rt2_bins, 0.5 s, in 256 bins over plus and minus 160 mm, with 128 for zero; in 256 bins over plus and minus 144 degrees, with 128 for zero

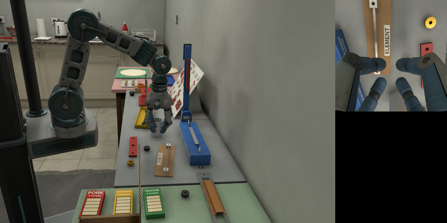R 374 -229 138, 0 1 -100, -26 96 1, 31, tips 0 -25 157, 24 0 157, 0 25 158, -25 0 157. Base. Camera -41 -1092 608, 43 82 -39, 89 -45 3

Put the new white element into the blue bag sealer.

0 111 44 86 128 128 128 205 128 128 128 128 128 128 128 128 128 128 128 128 128 128 128
